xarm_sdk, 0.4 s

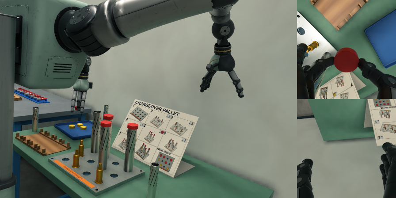R 563 -425 425, 35 0 -94, 1 100 0, 126, tips 0 -75 145, 23 74 147, 0 74 147, -23 74 147. L 382 239 221, 0 1 -100, 70 71 1, 39, tips 0 29 144, 23 -78 145, 0 -28 146, -23 -77 145. Base. Camera -347 -810 524, 76 63 -18, 65 -75 12
right.set_servo_cartesian([562.7, -424.8, 425.4, 179.8, 20.4, 179.6])
right.set_gripper_position(850)
right.move_thumb(0.0, -75.3, 145.1)
right.move_index(23.0, 73.7, 146.7)
right.move_middle(0.0, 73.7, 146.7)
right.move_ring(-23.0, 73.7, 146.7)
left.set_servo_cartesian([382.4, 239.3, 221.4, 179.4, -0.2, 135.6])
left.set_gripper_position(262)
left.move_thumb(0.0, 28.9, 144.1)
left.move_index(23.0, -78.1, 145.2)
left.move_middle(0.0, -27.6, 146.0)
left.move_ring(-23.0, -77.5, 144.9)
base.move(0.0, 0.0, 0.0)

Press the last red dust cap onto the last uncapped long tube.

right.set_servo_cartesian([562.7, -425.8, 425.2, 179.8, 20.4, 179.6])
right.move_index(23.0, 73.6, 146.8)
right.move_middle(0.0, 73.6, 146.8)
left.set_servo_cartesian([391.0, 153.2, 268.0, 179.3, -0.3, 131.8])
left.set_gripper_position(164)
left.move_thumb(0.0, -1.3, 132.4)
left.move_index(23.0, -78.0, 145.3)
left.move_middle(0.0, 15.6, 124.0)
left.move_ring(-23.0, -77.2, 144.7)
